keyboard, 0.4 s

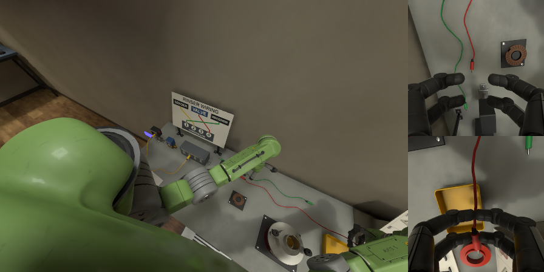R 651 757 -17, 0 100 0, 60 0 80, 0, tips 19 -8 130, 18 5 131, -18 10 130, -18 -13 130. L 253 709 293, 0 100 0, -61 0 -79, 31, tips 18 24 131, 18 -23 130, -18 -23 131, -18 24 131. Base. Camera 875, 0 80 60, 100 0 0

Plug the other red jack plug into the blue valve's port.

L> d9 f83 w3 x1
